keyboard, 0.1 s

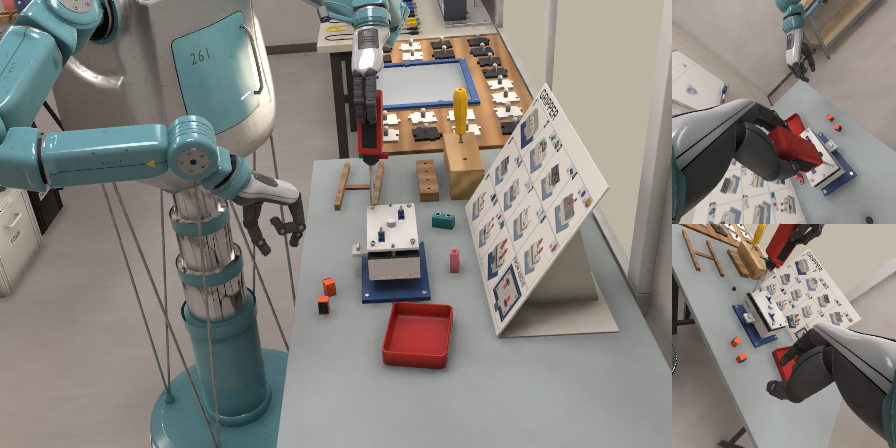R -139 606 981, 0 100 0, 92 0 40, 17, tips 15 24 124, 15 69 125, 7 44 74. L 12 502 1226, 1 100 -1, 4 1 100, 36, tips 10 -21 124, 25 -71 125, 7 -73 125. Base. Camera 1599, -4 51 86, 100 9 0

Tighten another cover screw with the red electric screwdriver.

L> f1 x15 thumb 1 0 0
